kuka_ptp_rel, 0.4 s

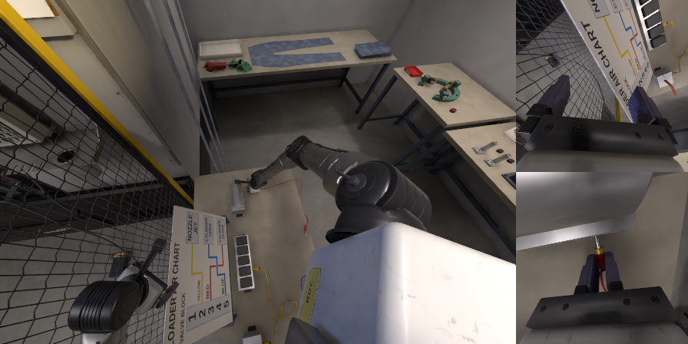R joints 28 45 -87 57 46 -16 10, 398 -441 55, 33 2 -94, 52 -84 16, 14. L joints 42 24 -52 118 50 -108 150, 433 68 466, 11 -15 -98, -98 14 -13, 94. Torso joints 712. Base. Camera 186 -61 1024, 19 -46 -87, -92 -39 0

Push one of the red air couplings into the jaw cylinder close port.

R: PTP_REL {A1 2.97, A2 -1.44, A3 -3.84, A4 -1.13, A5 1.01, A6 0.05, A7 1.77}
R: GRIP(0.0)
L: PTP_REL {A1 0.17, A2 0.00, A3 0.10, A4 -0.07, A5 0.10, A6 -0.08, A7 -0.07}
